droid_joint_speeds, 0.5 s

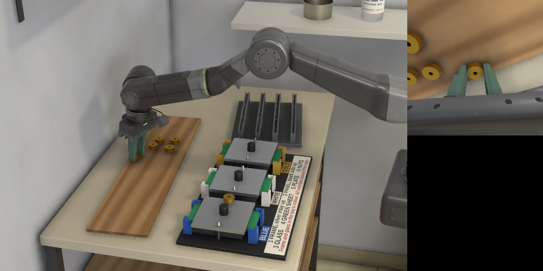R joints -12 80 22 -3 70 23, 846 89 26, 14 -3 -99, 18 98 0, 26. Torso joints 469. Base. Camera 17 1526 948, 35 -81 -47, -92 -39 -2

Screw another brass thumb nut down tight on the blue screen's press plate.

[-0.06, -0.21, 0.28, -0.01, -0.07, 0.07, 1.00, 0.000, 0.000, 0.000, 0.000]
